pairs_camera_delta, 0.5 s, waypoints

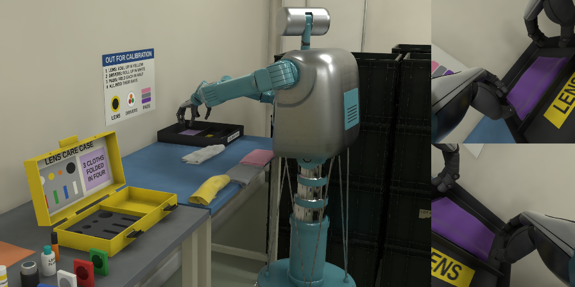R -71 -144 2618, -13 94 32, -87 -26 42, 35, tips 15 22 124, 21 72 125, 4 72 125. L -142 -103 2459, -12 93 34, 77 30 -56, 35, tips 15 -22 124, 22 -72 125, 4 -72 125. Base. Camera 1462, 1 -97 -26

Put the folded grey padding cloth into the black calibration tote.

R: position x=+0 y=+0 z=+0 thumb thumb_x=+0 thumb_y=+0 thumb_z=+0 index index_x=+0 index_y=-1 index_z=+0 middle middle_x=+0 middle_y=+0 middle_z=+0 | L: position x=+0 y=+1 z=+0 grip=+1 thumb thumb_x=+0 thumb_y=+0 thumb_z=+0 index index_x=+0 index_y=+0 index_z=+0 middle middle_x=+0 middle_y=+1 middle_z=+0 | base forward=-31 left=+24 turn_left=+0.9
